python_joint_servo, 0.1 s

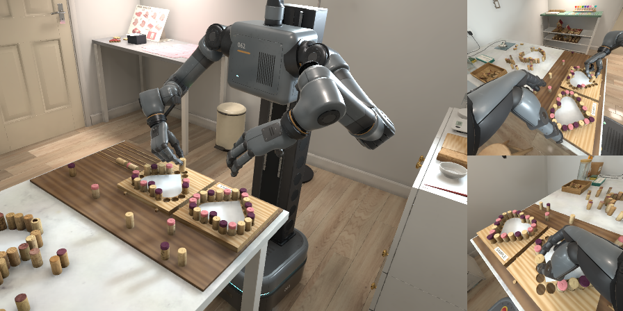R joints 14 40 -32 122 60 -66 34, 450 -28 100, -39 46 -80, 86 49 -14, 6, tips 16 31 123, 25 62 124, 6 45 63, -13 42 57. L joints 22 60 8 101 99 -97 3, 512 329 282, -36 -36 -86, -82 57 10, 96, tips 17 13 122, 29 -106 123, 6 -107 125, -18 -107 121. Torso joints 630. Base. Camera 1107 771 675, -67 -58 -47, -68 74 6
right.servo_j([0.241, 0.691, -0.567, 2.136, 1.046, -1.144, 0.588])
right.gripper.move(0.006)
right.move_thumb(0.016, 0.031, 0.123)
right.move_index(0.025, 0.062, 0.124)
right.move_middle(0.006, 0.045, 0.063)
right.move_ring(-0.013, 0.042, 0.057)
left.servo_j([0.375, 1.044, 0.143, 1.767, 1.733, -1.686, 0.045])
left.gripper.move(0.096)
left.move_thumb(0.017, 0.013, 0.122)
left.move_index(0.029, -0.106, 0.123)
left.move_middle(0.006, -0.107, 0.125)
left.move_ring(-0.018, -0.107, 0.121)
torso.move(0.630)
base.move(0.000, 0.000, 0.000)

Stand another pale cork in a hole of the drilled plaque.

right.servo_j([0.221, 0.660, -0.588, 2.078, 1.074, -1.090, 0.533])
right.gripper.move(0.000)
right.move_thumb(0.018, 0.039, 0.121)
right.move_index(0.024, 0.054, 0.121)
right.move_ring(-0.013, 0.041, 0.057)
left.servo_j([0.374, 1.044, 0.143, 1.767, 1.734, -1.686, 0.046])
